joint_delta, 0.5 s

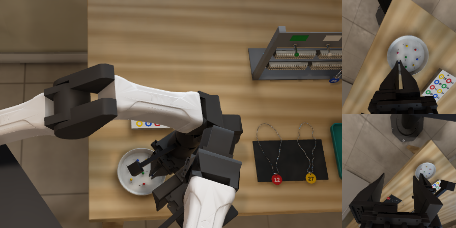R joints 36 26 83 71 90 35, 327 -72 170, 0 -1 -100, -2 100 -1, 75. L joints 31 62 58 72 84 33, 389 53 27, -23 2 -97, -4 100 3, 5. Camera 123 -159 1160, 31 25 -92, 79 -60 11

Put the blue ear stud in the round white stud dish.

L500500510492500500511
